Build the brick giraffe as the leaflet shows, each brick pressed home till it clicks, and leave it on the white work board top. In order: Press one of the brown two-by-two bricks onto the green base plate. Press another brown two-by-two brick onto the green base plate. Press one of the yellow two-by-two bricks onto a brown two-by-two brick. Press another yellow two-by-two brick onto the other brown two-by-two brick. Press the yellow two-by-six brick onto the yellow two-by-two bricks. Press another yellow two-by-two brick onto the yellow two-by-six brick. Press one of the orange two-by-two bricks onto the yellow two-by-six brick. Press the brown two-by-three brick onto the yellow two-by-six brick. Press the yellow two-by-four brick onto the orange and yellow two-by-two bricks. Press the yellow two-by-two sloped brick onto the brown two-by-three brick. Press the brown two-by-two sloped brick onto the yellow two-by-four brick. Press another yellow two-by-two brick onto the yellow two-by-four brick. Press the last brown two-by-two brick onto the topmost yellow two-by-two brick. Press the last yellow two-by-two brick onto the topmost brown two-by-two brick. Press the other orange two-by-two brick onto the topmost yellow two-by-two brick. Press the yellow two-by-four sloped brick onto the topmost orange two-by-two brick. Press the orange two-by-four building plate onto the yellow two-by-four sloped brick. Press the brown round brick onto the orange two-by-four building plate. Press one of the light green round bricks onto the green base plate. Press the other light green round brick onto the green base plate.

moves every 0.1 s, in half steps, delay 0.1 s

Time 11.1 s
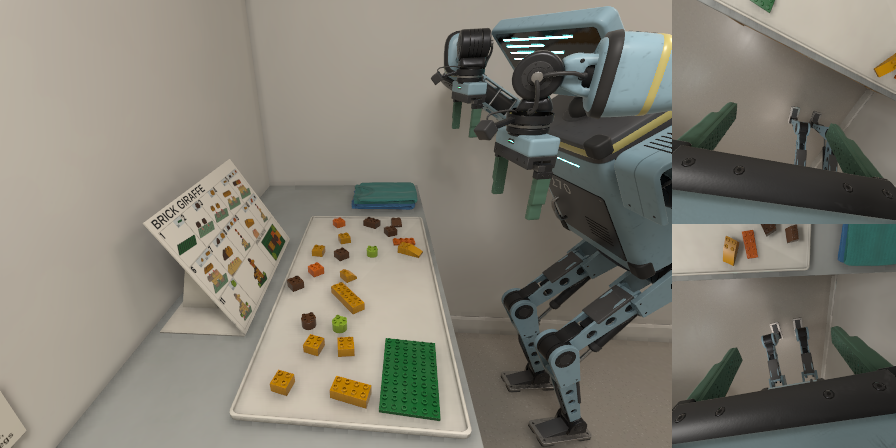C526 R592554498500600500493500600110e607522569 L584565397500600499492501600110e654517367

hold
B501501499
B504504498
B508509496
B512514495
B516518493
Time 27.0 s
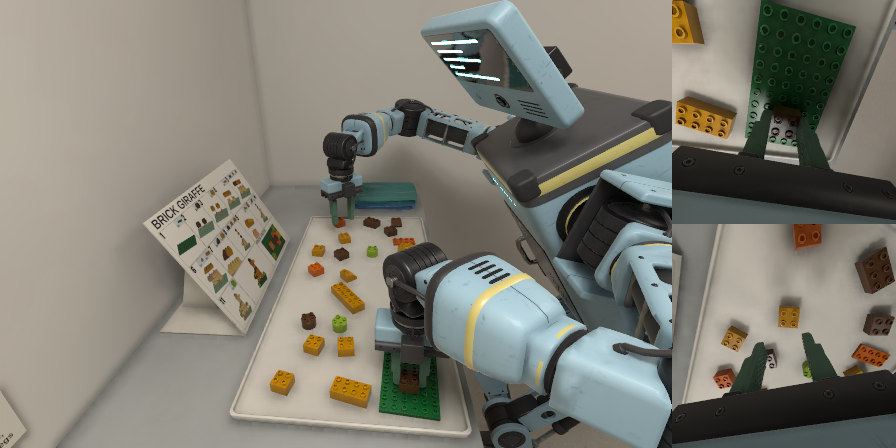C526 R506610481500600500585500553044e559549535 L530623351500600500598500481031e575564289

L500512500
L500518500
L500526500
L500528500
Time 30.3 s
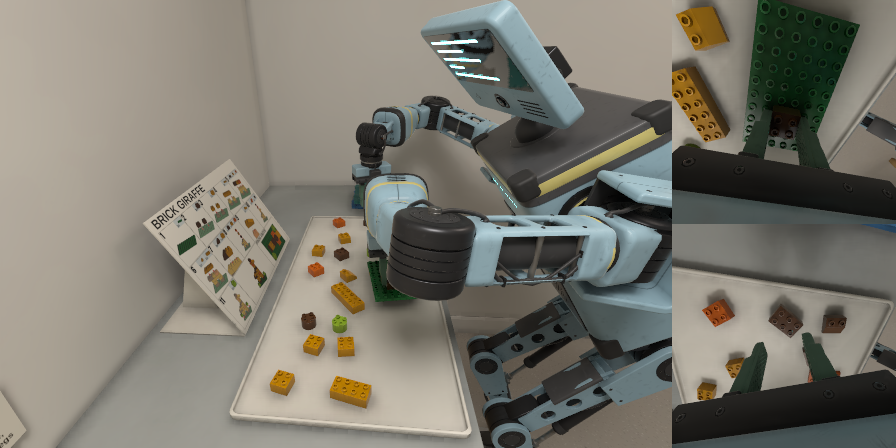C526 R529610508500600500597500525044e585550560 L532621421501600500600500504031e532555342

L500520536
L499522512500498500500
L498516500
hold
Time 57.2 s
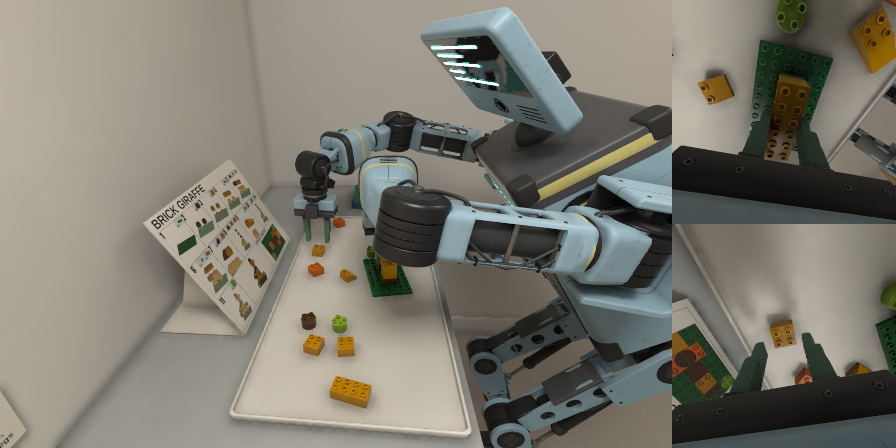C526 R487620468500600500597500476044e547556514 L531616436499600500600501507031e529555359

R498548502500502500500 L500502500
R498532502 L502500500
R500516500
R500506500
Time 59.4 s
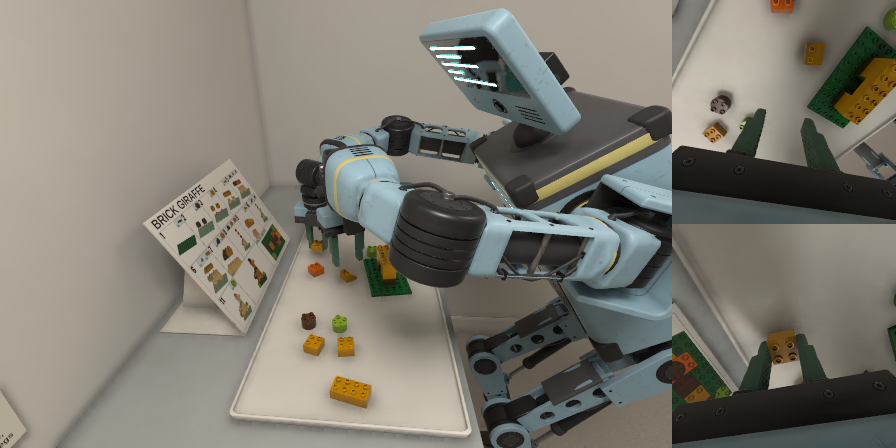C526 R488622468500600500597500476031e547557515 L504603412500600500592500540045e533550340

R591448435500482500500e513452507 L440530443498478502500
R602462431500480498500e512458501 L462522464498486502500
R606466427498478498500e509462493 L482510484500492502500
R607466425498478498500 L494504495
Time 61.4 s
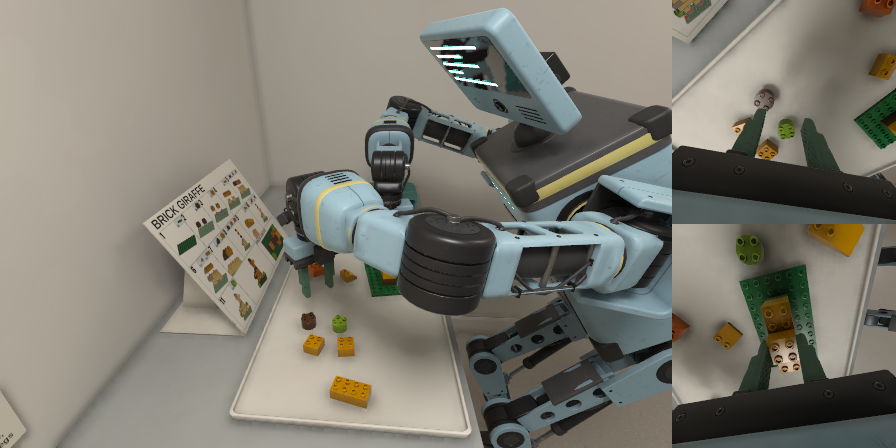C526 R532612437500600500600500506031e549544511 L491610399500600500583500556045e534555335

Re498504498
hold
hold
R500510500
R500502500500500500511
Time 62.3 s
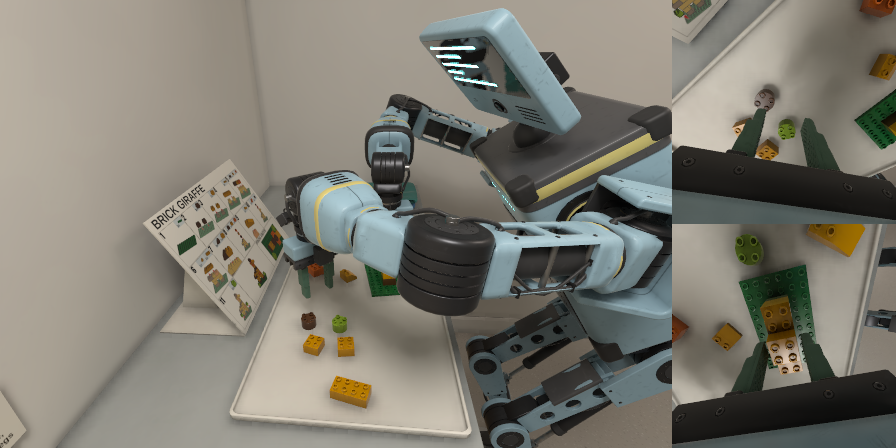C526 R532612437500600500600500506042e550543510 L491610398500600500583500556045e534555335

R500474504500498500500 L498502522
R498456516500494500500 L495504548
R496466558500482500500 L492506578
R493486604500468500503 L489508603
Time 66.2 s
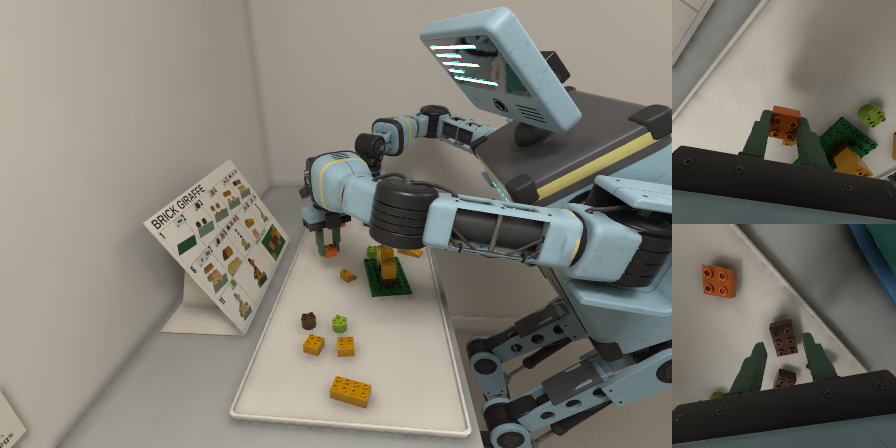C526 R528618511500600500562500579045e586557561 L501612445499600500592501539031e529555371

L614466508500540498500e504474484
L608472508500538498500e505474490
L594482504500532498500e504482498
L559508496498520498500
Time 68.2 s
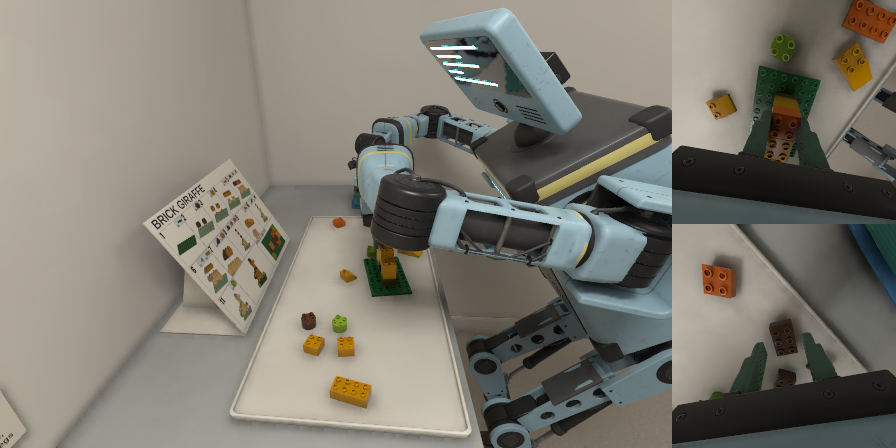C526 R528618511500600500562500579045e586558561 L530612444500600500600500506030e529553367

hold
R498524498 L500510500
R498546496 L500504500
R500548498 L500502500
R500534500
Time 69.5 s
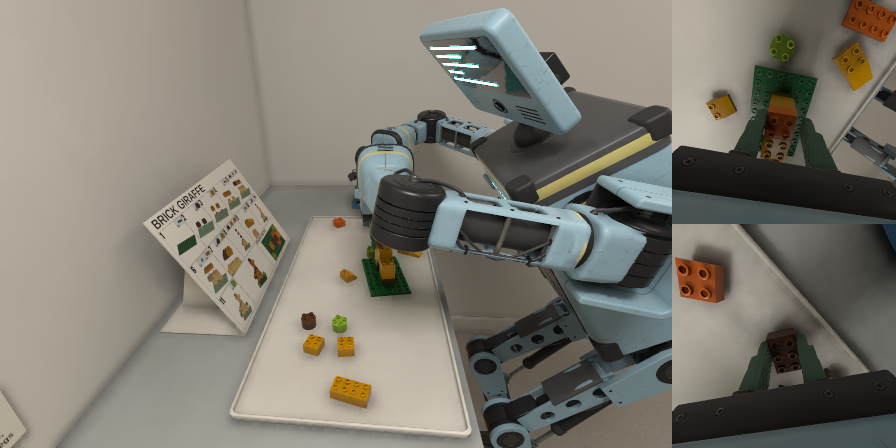C526 R528628511500600500562500579031e584562561 L530612444500600500600500505041e529554367

hold
R500476498 L500474496500498500500
R503450490500502500500 L496450483500494500500e506470481
R519440458500510500500 L484458442500482500500e507472438
R537446419500518500500 L472478400500468500503e509486400
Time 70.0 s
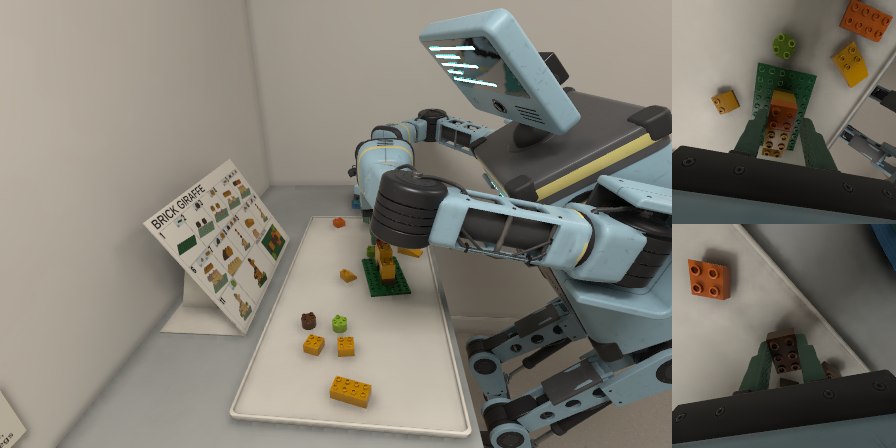C526 R528623510500600500562500578030e585560561 L530607443500600500600500507041e530551366

R546460394500524500500e463464470 L467492376500460498500e517494379
R551472383498526500500e452462459 L464498367500458500500
R553478379498526500500e443466450 L464500369498458500500
R555480379498526500500e437466435 L464500369498458500500
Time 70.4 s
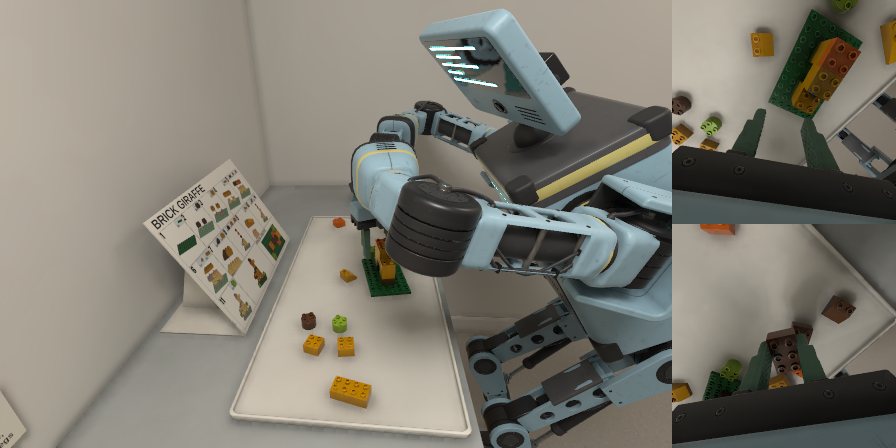C526 R538613489499600500574500567030e577552555 L523604418500600500594500534044e533549341

R555478379498528498500e436460423 L466502370498458500500
R555478379498528498500e437458411 L466500370500458500500
R555478377498526500500e440458399 L464500367500458500500
R551478377498526500500e448456390 L464500367498458500500
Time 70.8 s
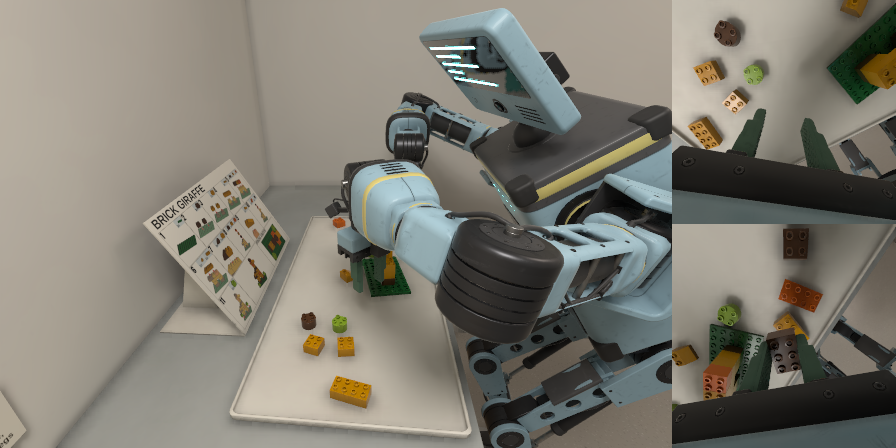C526 R550609464500600501586500550030e563544538 L516604390500600501579500562044e544551317

R539478378496530498500e457462381 L464500369498458500500
R515480381496534498500e466468384 L465506374498456500500
R462488405498534500500 L471530392498456500500
R408494436500532500500 L479554417498458500500
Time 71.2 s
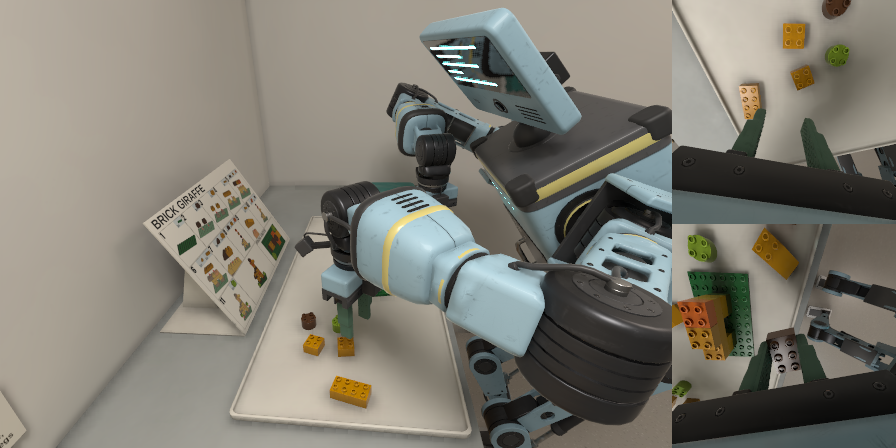C526 R558604438500600501595499530030e554535513 L508604361500600500554500584044e557555302

R383502463498530500500 L487564454498472500500
R387510482498524502500 L495556487
R424524498500514502500 L500534502500498500500
R465536508500506502500
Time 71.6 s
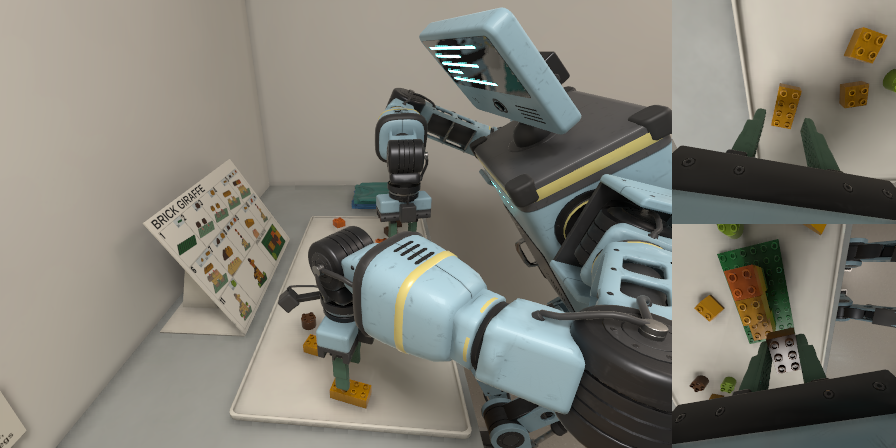C526 R537604427501600500600499509030e549539502 L505616349500600500536500593044e562561297

R489528509500502502500 L500500500
hold
hold
hold
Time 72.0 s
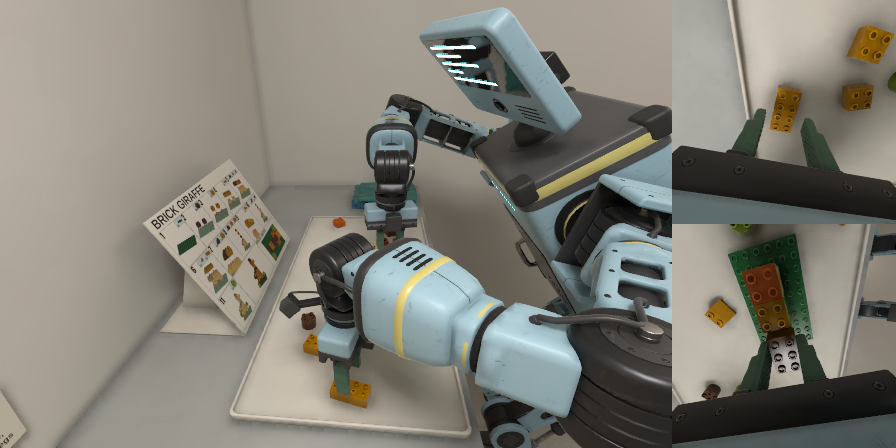C526 R532609428500600500600500506030e548542502 L505618349500600500535500594044e562562297

R496504504500498500500
R493506507
R495506506500498500500
R498506502
R500508500
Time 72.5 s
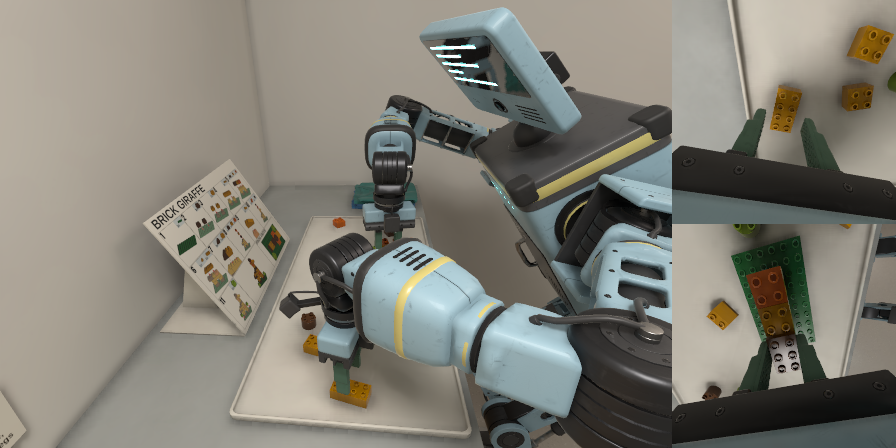C526 R531610429500600500600500507030e548543503 L505618350500600500535500593044e562562297

R500512500e500498496
R500518500
R500524500
R500522500
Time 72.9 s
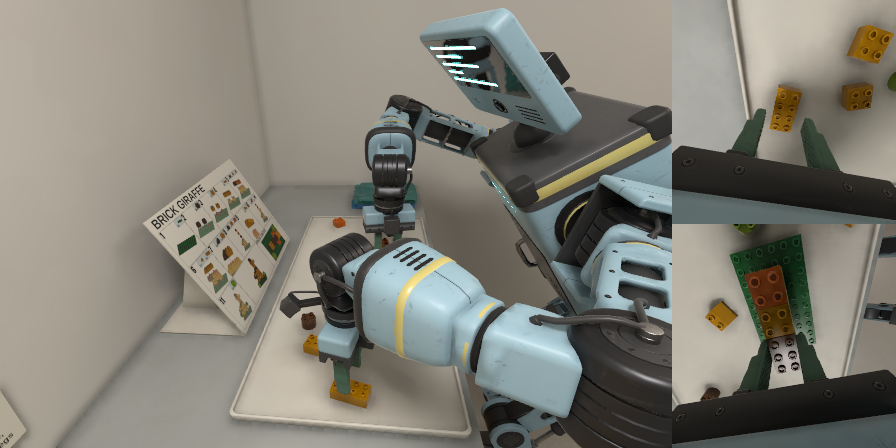C526 R531612429500600500600500507031e548542502 L506617350500600500535500593044e562562297

hold
hold
R500522500500500502500
R500522500498500504500
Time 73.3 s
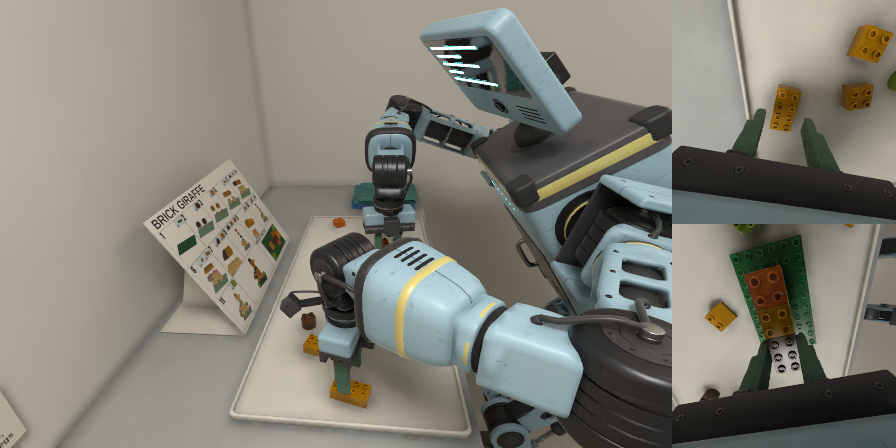C526 R531612429500600501600500507031e548543502 L506617350500600500535500593044e562562297

R500522500496500502500
R500522502494500497500
R500522500498500496500
R500522500503500494500
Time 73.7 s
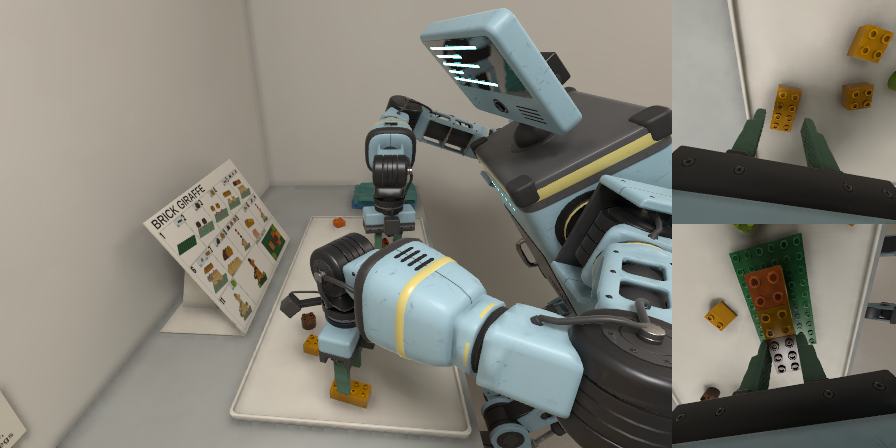C526 R531612429500600499600500507031e548543503 L506617350500600500535500593044e562562297

R500522500504500498500
R500520500504500500500
hold
R500520502500500500500
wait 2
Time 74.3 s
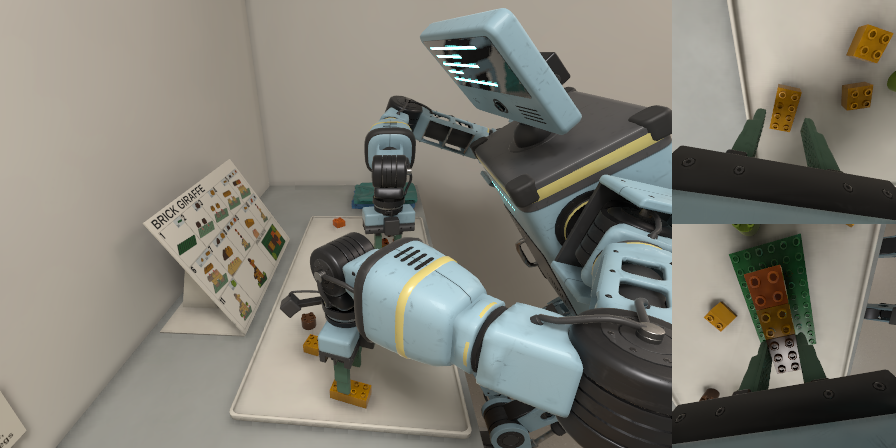C526 R531612429500600500600500507030e548543502 L506617349500600500535500593044e562562297

hold
R500512500 L500524500
R500504500 L502546500
R500502500 L502548500
L500536500
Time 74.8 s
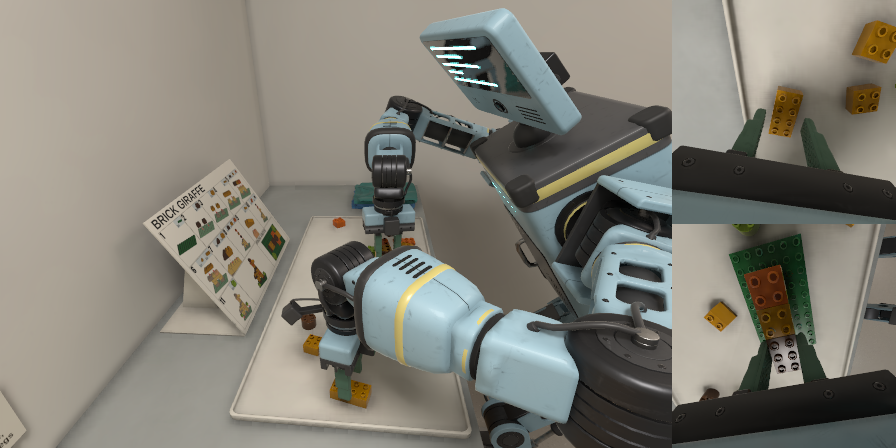C526 R531612429500600500600500507030e548543502 L506622350500600500536500593044e562564297

L500518500
L500506500
hold
R500502500500500500511 L500500500500498502476
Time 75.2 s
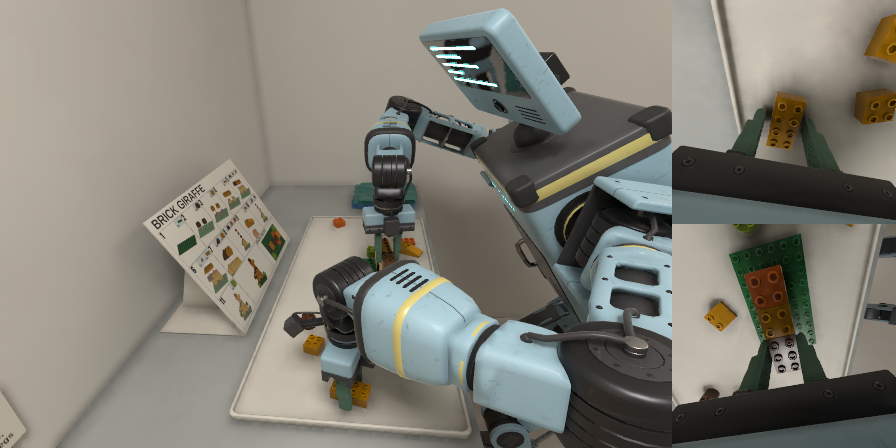C526 R531612429500600500600500507030e548543502 L506627350500600500536500593044e561565297

hold
L500500500500500500500
hold
hold
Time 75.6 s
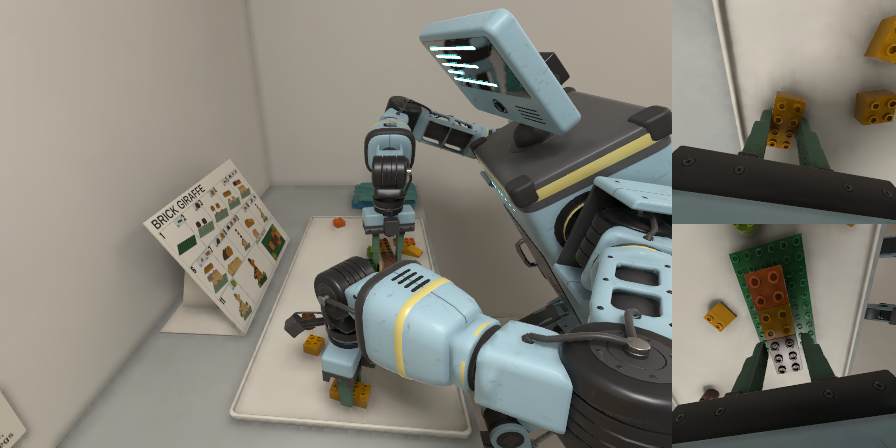C526 R531612429500600500600500507041e548543502 L506627350500600500535500594031e562565297

hold
R502474504 L500476502e498486500
R504452517 L501450508500504500500e500478504
R512458558 L510438541500516500500e484472516
R521480601500502500503 L522444579500528500500
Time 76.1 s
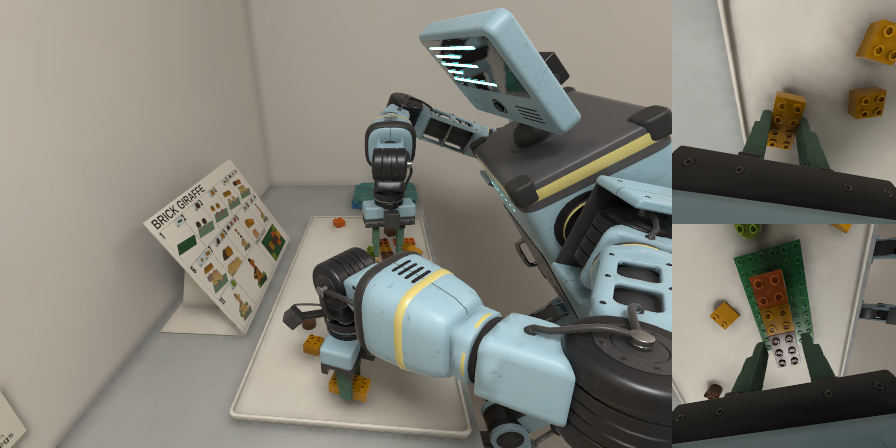C526 R532607431500600500600500507041e549540504 L506622350499600500536500593030e562563297

R524492627e546494616 L527452607500536500500
R528496632500502500500e559496621 L531464620500542498500
R530500632502502500500 L533472622500544498500
R530502632 L533474622502544500500
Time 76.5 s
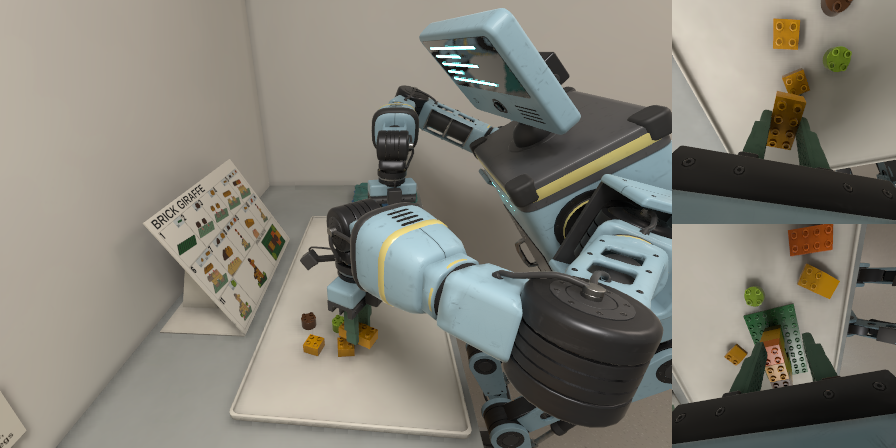C526 R538604459500600499600500506044e563539535 L512611375500600500562500578030e549555310

R528500632502502498500 L533472622502544500500
R528500634502504498500e598526601 L533472622500544500500e448472591
R530502634e607530592 L531472622500544500500e455468600
R530508630e608550582 L533472622502544500500e459478604
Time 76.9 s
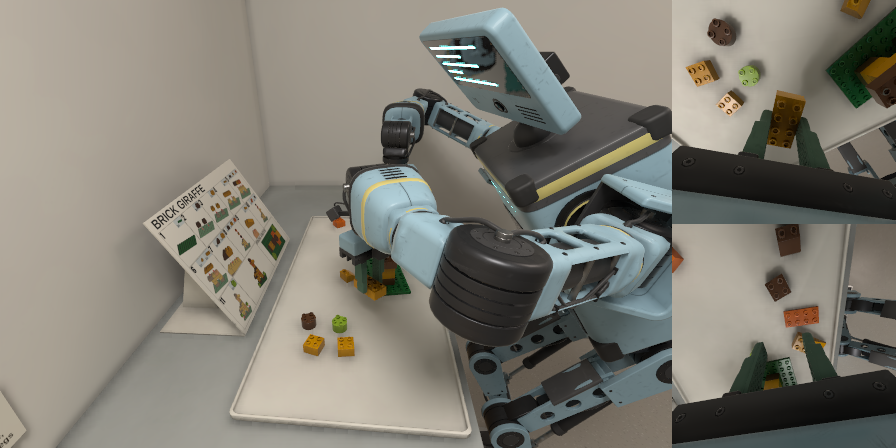C526 R544604487500600500600500504044e584546557 L519605401500600499585501553030e537550330

R524532611502502500500e590566564 L533472622502544500500e466484607
R519558587 L531478620502544500500e474486612
R511564547502502498500 L530486616502542500500e482488609
R502554514 L527496603502538500500e489496601
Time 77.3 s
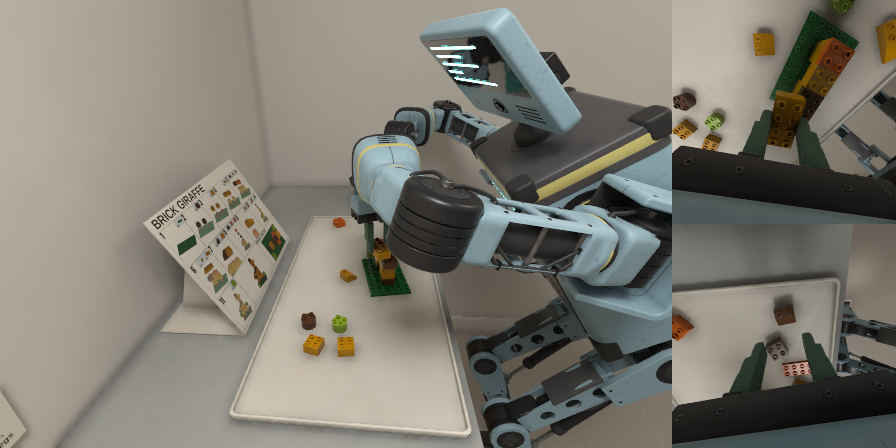C526 R549611507500600500600500503044e598556567 L525600425500600500596501526030e532547348

R500534502 L517518566500524500500e493508566
L507536527500510500500e493520523
L502526504e496516504
L500510500e498506496
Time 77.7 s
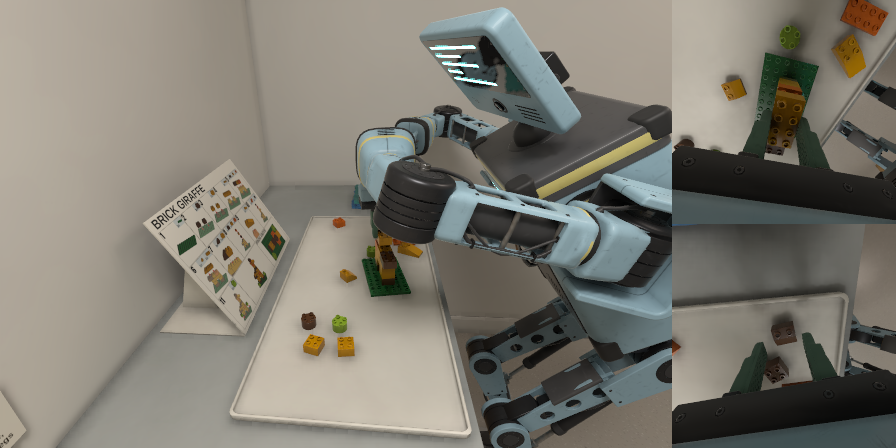C526 R549619509500600500600500502044e599559567 L529603440500600499600500507030e530548363

Le500500498
hold
hold
L500502500
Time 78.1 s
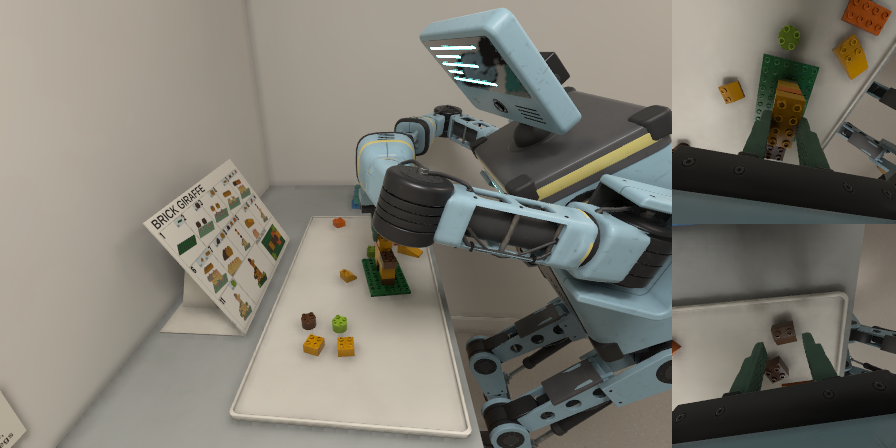C526 R549618509500600500600500502044e599559567 L529604440500600500600500507030e530549363

L500504500
L500508500
L500512500
L500524500
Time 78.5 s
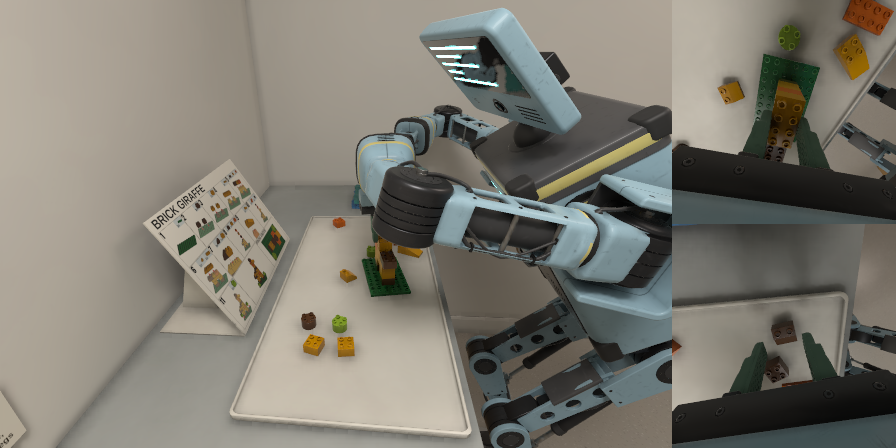C526 R549618509500600500600500502044e599559567 L529605440500600500600500507030e530549363

L500540498
L500542498
R496502500
L500542498
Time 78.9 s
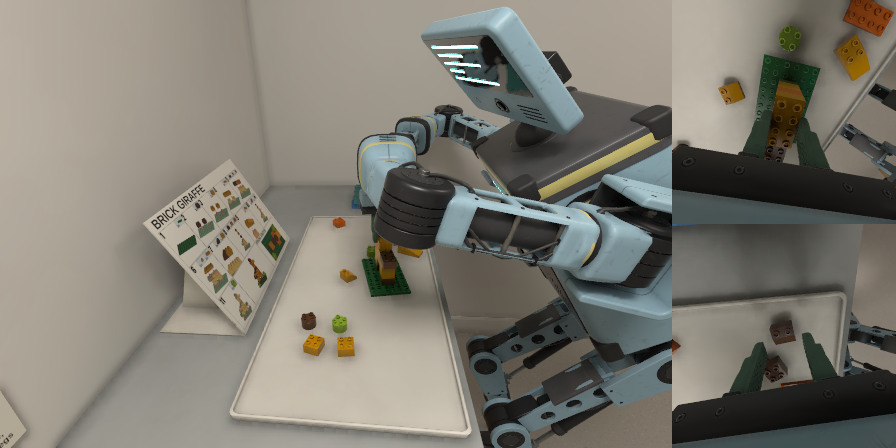C526 R550618509500600500600500502044e599559567 L529605440498600501600502507031e530550363

hold
L500540498
L500522498
L500504498
L500498498e502492500
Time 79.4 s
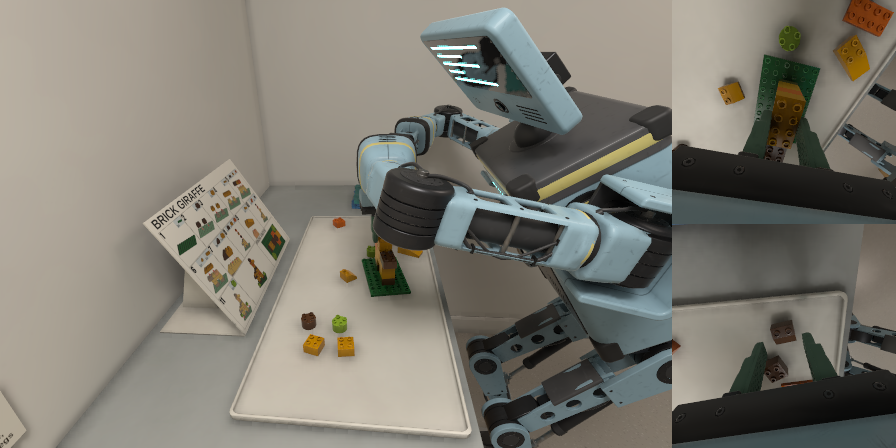C526 R549618509500600500600500502044e598559567 L529605440499600501600501507030e530550363

hold
L502502498500500500500
L500510500
L500524500
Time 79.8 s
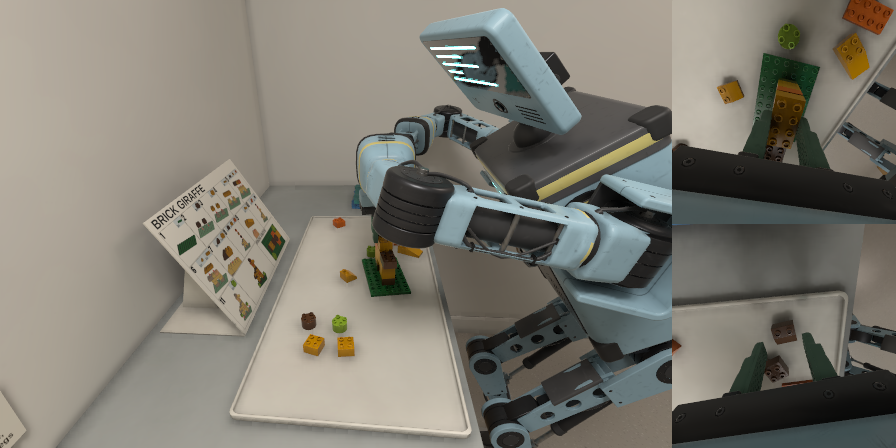C526 R549618509500600500600500502044e598559567 L530605440500600500600500507030e530549363

L500538500
L500538500
hold
hold
L498518500
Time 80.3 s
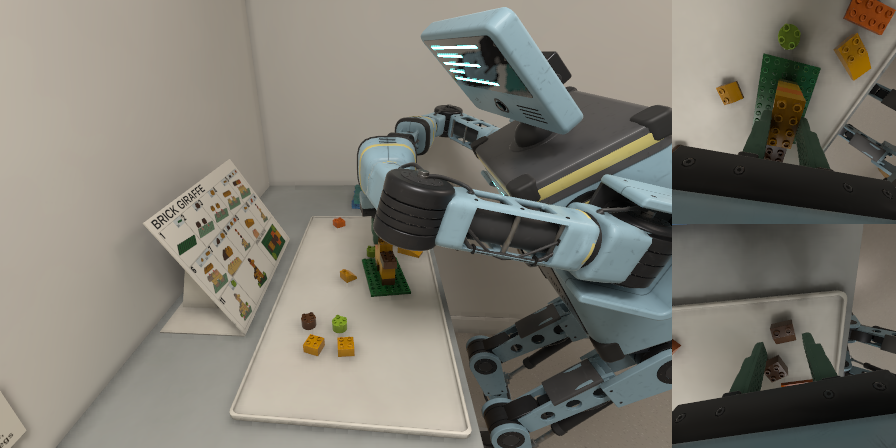C526 R550618509500600500600500502044e598559567 L530606440499600501600501507030e530550363

L498504500498500498511
L500502500
hold
hold
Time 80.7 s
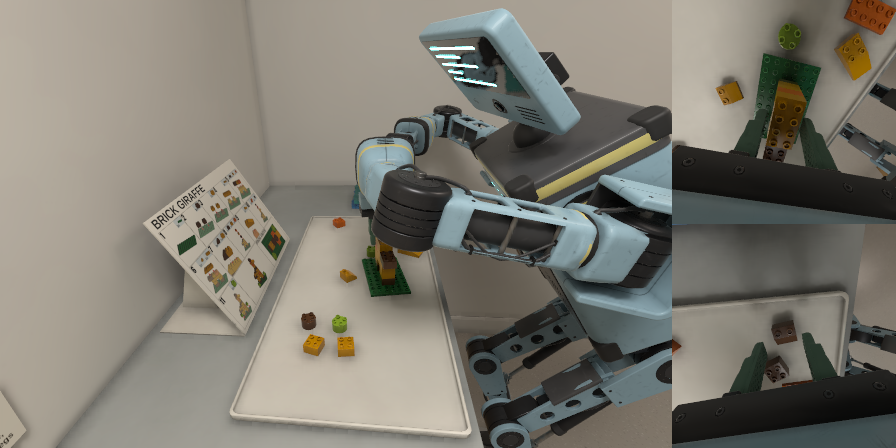C526 R549618509500600500600500502044e598559567 L529606440500600500600500507041e530551363

L500494500
L496472500500496500500
L490452499500486500500
L474462495500452500500e509470495
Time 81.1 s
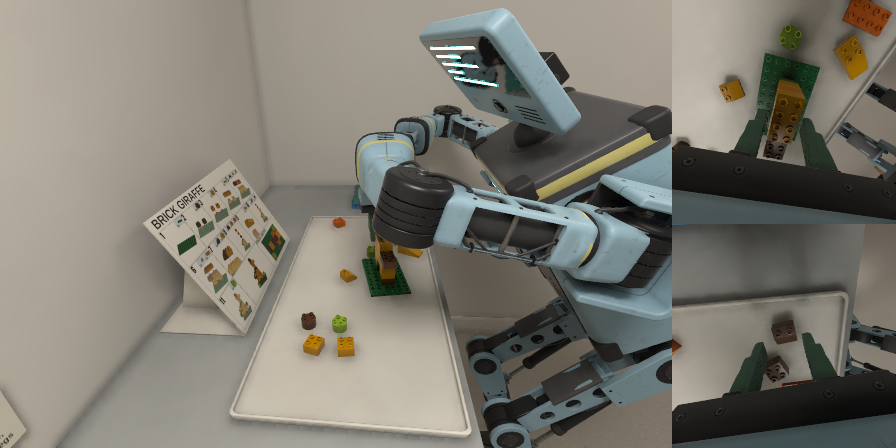C526 R549618509500600500600500502044e598559567 L529602440500600500600500510041e530549363

L457484491500416500503e507476493
L449500490498400500500e505486494
L449506490498398500500e502494498
L455516491498396500500e502494502
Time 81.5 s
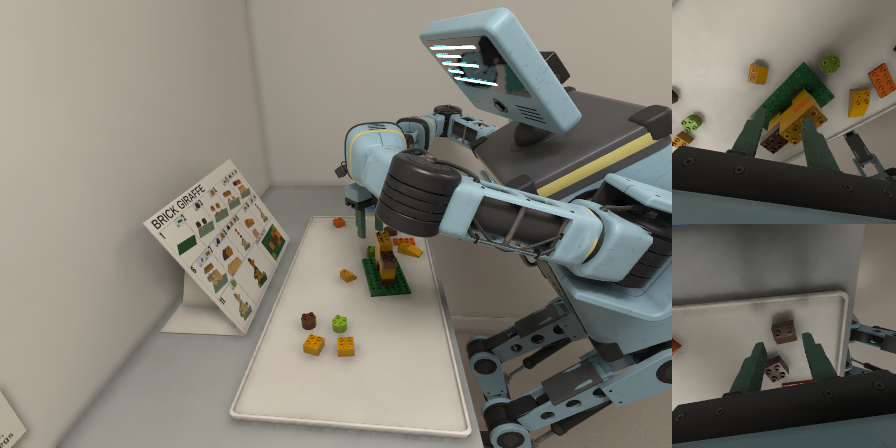C526 R549618509500600500600500502044e598559567 L520599438500600500575500566044e531544362

L459524492500394500500e500500498
L464534494500396500500e498506504
L468542495500396500500e497506506
L472544495500396500500e497506506
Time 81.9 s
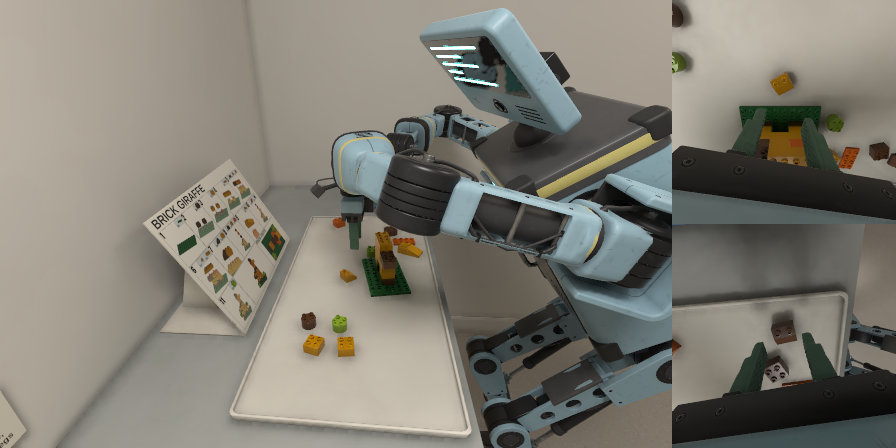C526 R549618509500600500600500502044e598559567 L511606436500600500496500600044e531545363

L476546495500404500500e497508506
L484548496500434500500
L492548497500466500500
L496530500500488500500
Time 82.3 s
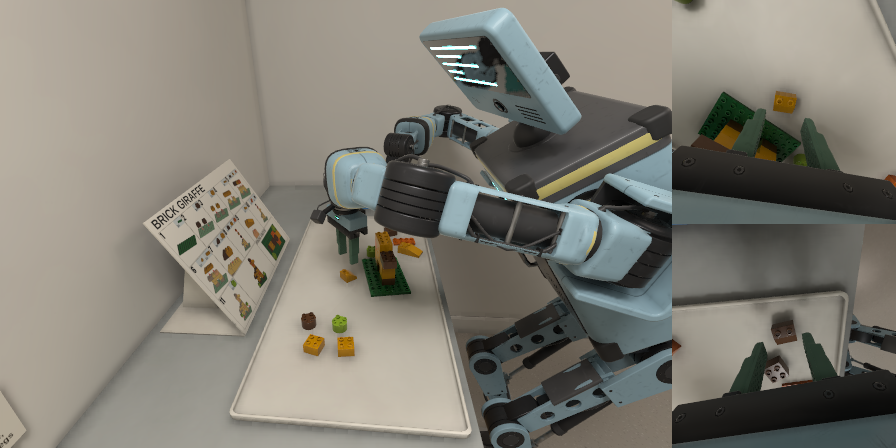C526 R549618509500600500600500502044e598559567 L507615436500600500449500586044e531547364

L500510500
hold
hold
L498524498
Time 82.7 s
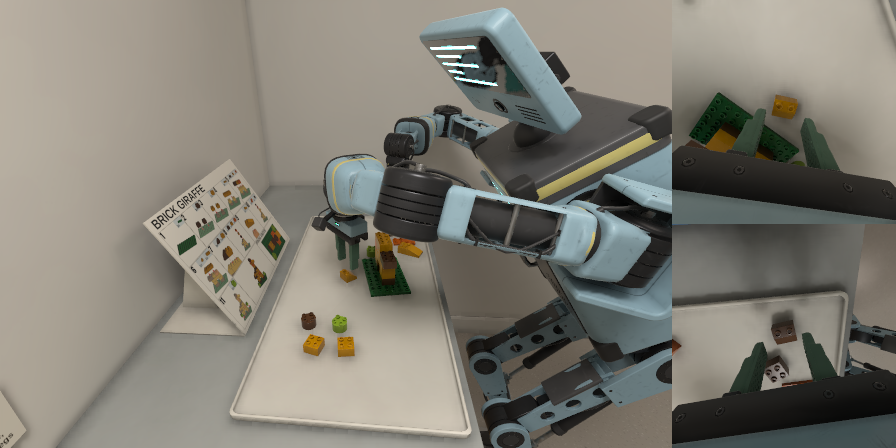C526 R549618509500600500600500502044e598559567 L507618436500600500447500585044e530549364

L498546498
L498548498
L500534500
L500518500
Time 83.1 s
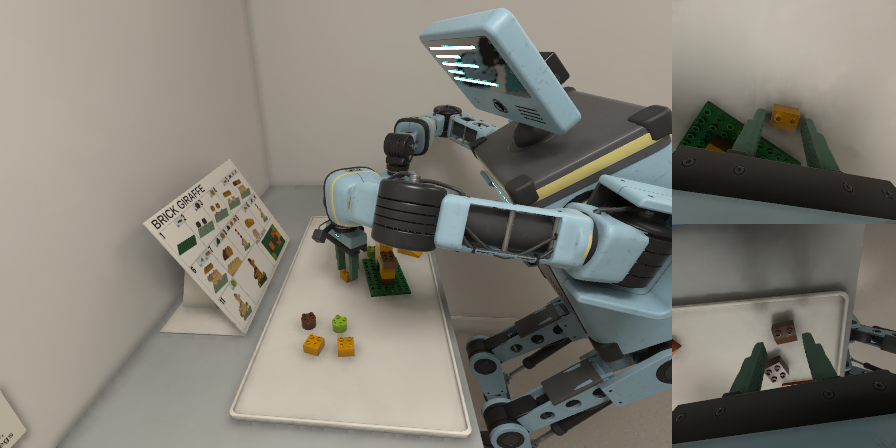C526 R549618509500600500600500502044e598559567 L506626435500600500447500585044e529553364

hold
L500500500
L500500500500498500476
hold
L500500500500500500500
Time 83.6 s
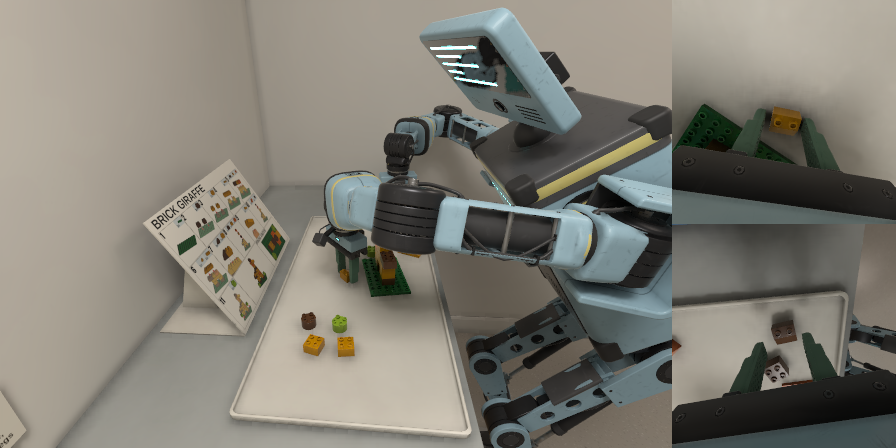C526 R549618509500600500600500502044e598559567 L507627435500600500446500584042e529554364

hold
hold
hold
L500476500
L500448500500506500500e506470499
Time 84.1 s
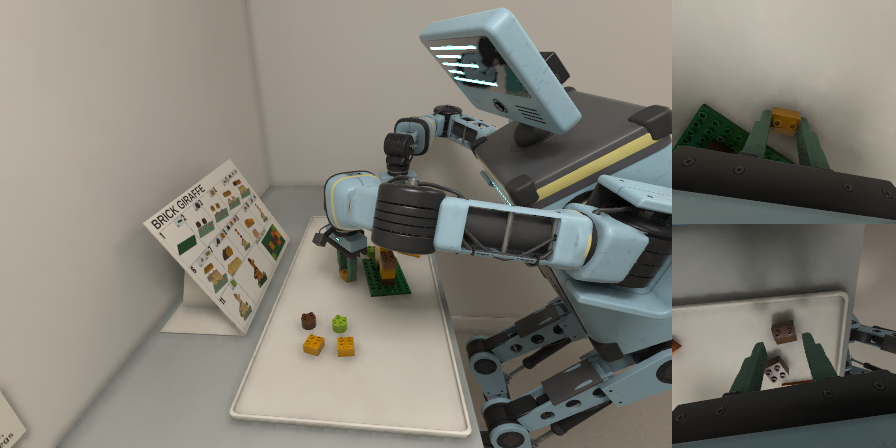C526 R549618509500600500600500502044e598559567 L507627435500600500446500584031e529554364

L500426500500530500500e509464495
L500418500500558500500e508466497
L500420500500578500500e508470497
L502428498500590500500
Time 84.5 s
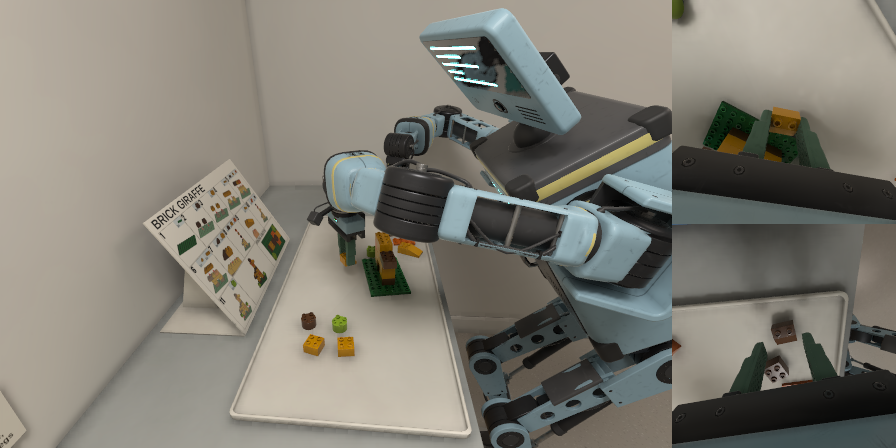C526 R549618509500600500600500502044e598559567 L507613435500600500467500594030e530547363

L513444495500596500500
L523456490502596500500
L540472484502596500500e505490472
L554486480500596500500
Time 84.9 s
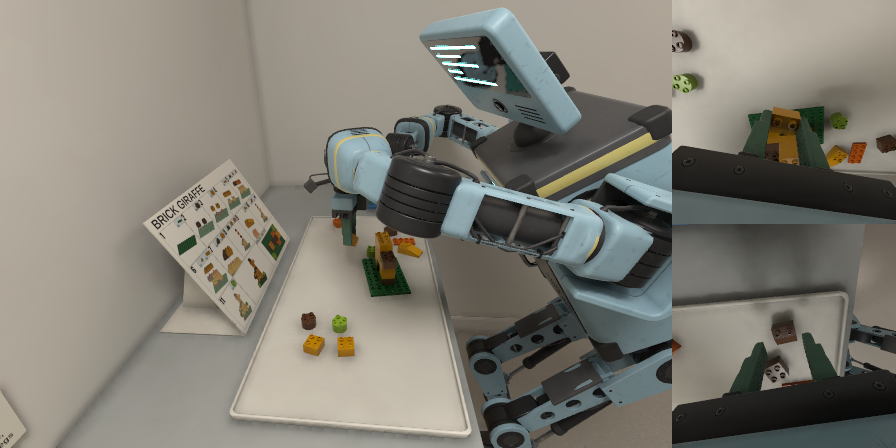C526 R549618509500600500600500502044e598559567 L509600434500600500536500593030e531545360

L563494477500596502500
L565500477500596500500
L563504477500590498500e501508470
L556510482500580500500e500510480
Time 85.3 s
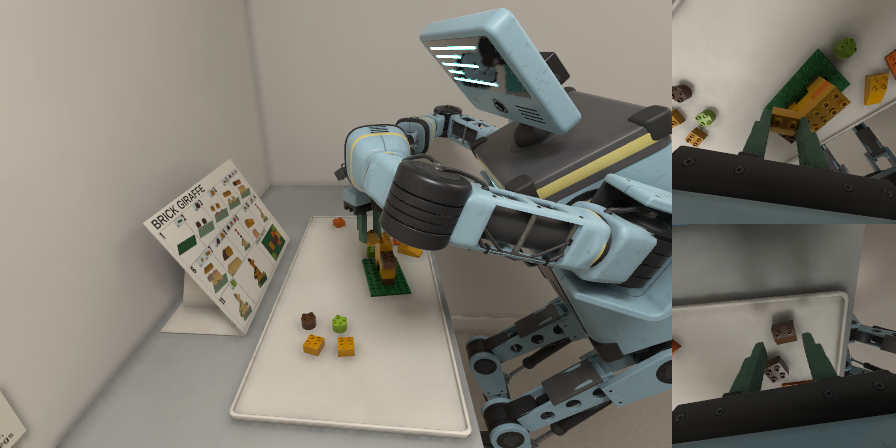C526 R549618509500600500600500502044e599559567 L524598429500600500592500538030e532545351

L537524496500550500500e497514490
L515538506500522498500
L503526506
hold
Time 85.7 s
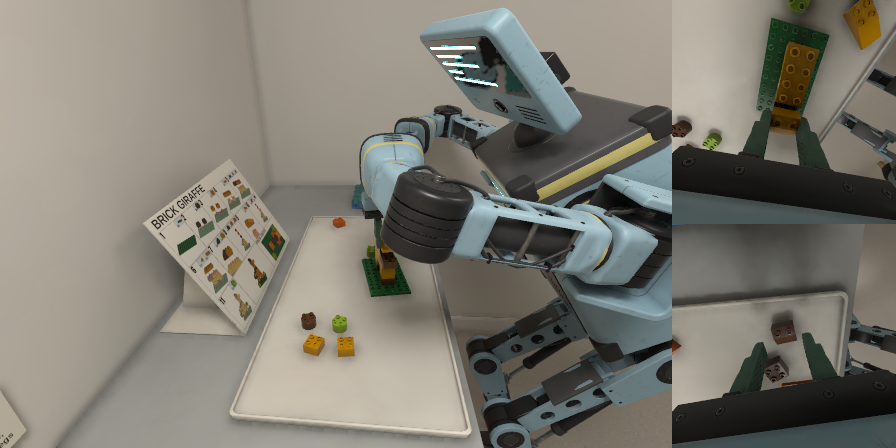C526 R549618509500600500600500502044e598559567 L531604428500600500600500507030e531549351

L500500500
hold
hold
L500502502
L500504504
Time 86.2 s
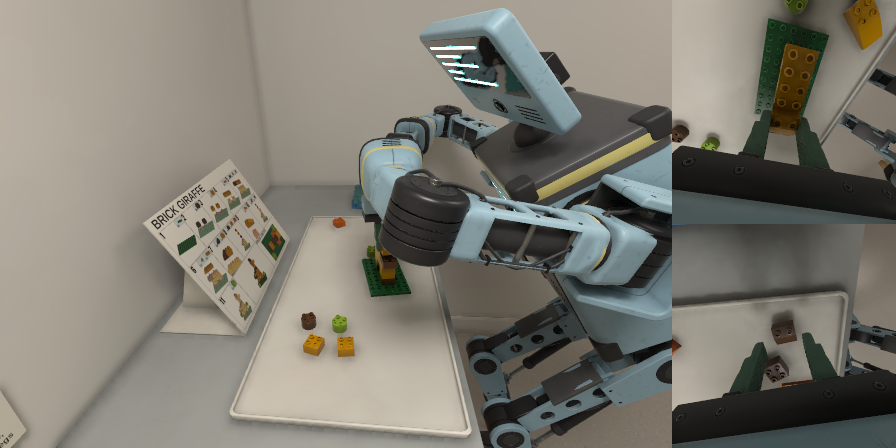C526 R549618509500600500600500502044e598559567 L531604428500600500600500507030e531549351

L500506504
L500508502
L500510500
L500510500
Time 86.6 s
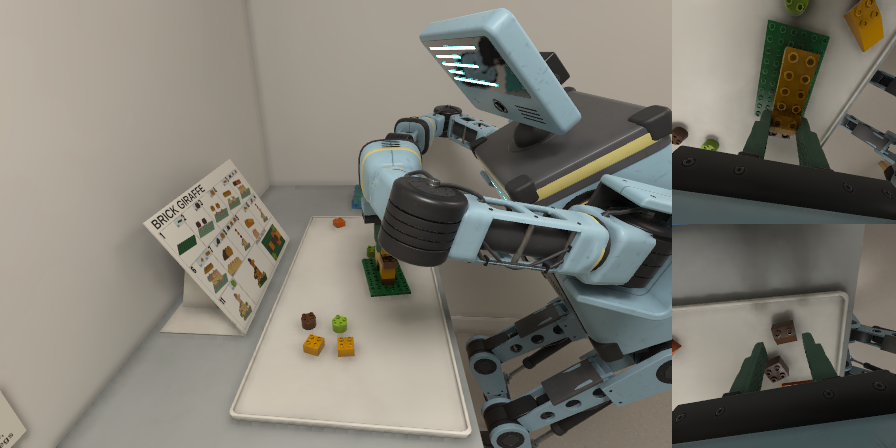C526 R549618509500600500600500502044e598559567 L530606429500600500600500507030e531550352

L500516500
L500524500
L500520500
L500520500
